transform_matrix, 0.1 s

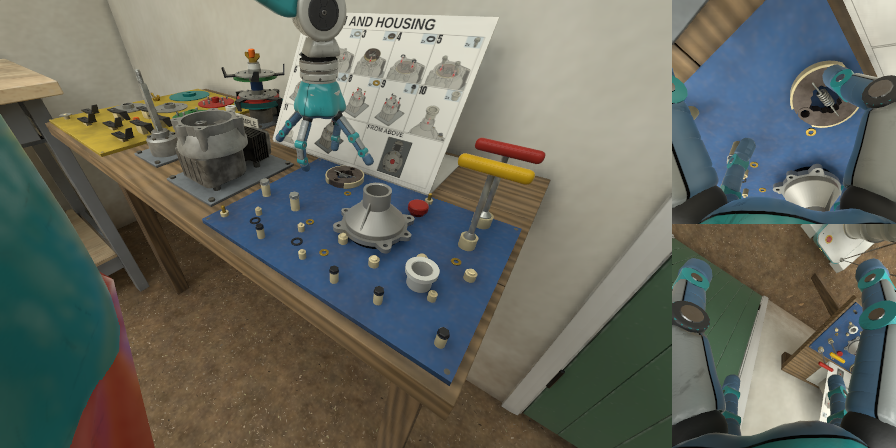R 383 -249 1301, 0 0 -100, 0 100 0, 126, tips 0 -73 123, 72 0 123, 0 72 123, -72 0 123. L 461 454 861, 0 1 -100, 96 28 0, 81, tips 0 47 123, 96 0 109, 0 -47 123, -96 0 109. Base. Head 47 37. Camera 135 64 1089, 54 58 -61, 73 -68 0
right matrix: -1.000 0.000 -0.002 0.383 0.000 1.000 0.000 -0.249 0.002 0.000 -1.000 1.301; gripper: 0.126; thumb: 0.000 -0.073 0.123; index: 0.072 0.000 0.123; middle: 0.000 0.072 0.123; ring: -0.072 0.000 0.123
left matrix: -0.276 0.961 -0.001 0.461 0.961 0.276 0.008 0.454 0.007 0.001 -1.000 0.861; gripper: 0.081; thumb: 0.000 0.047 0.123; index: 0.096 0.000 0.109; middle: 0.000 -0.047 0.123; ring: -0.096 0.000 0.109
base: 0.000 0.000 0.000
head: 0.823 0.653

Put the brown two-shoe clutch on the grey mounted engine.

left matrix: -0.242 0.970 -0.001 0.474 0.970 0.242 0.008 0.444 0.008 0.001 -1.000 0.861; middle: 0.000 -0.048 0.123
head: 0.822 0.652
